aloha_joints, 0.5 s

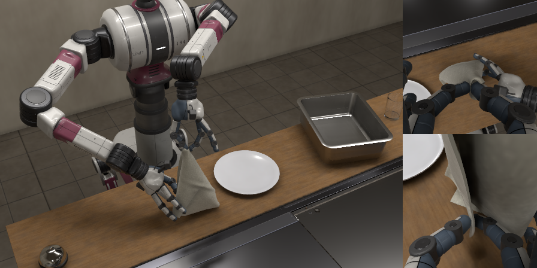R joints 87 50 77 91 114 29 -128, 637 -157 59, 37 64 -67, 87 -50 0, 0, tips 0 -7 145, 23 78 145, 0 8 149, -23 78 145. L joints 123 -14 56 48 -52 -64 122, 661 -131 271, 34 -16 -93, -35 -94 3, 0, tips 0 10 144, 23 -78 145, 0 -7 144, -23 -78 145. Torso joints 227. Camera 1728 -638 1231, -70 36 -61, 47 89 -1
[2.151, -0.238, 0.985, 0.830, -0.899, -1.116, 2.132, 0.00, 0.000, 0.010, 0.144, 0.023, -0.078, 0.145, 0.000, -0.007, 0.144, -0.023, -0.078, 0.145, 1.520, 0.877, 1.344, 1.588, 1.993, 0.499, -2.235, 0.00, 0.000, -0.007, 0.145, 0.023, 0.078, 0.145, 0.000, 0.008, 0.149, -0.023, 0.078, 0.145, 0.227]

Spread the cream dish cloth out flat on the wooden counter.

[2.151, -0.238, 0.985, 0.830, -0.899, -1.116, 2.132, 0.00, 0.000, -0.012, 0.131, 0.023, -0.078, 0.145, 0.000, 0.025, 0.124, -0.023, -0.078, 0.145, 1.519, 0.877, 1.344, 1.587, 1.993, 0.499, -2.236, 0.00, 0.000, 0.019, 0.129, 0.023, 0.078, 0.144, 0.000, -0.034, 0.119, -0.023, 0.078, 0.145, 0.227]
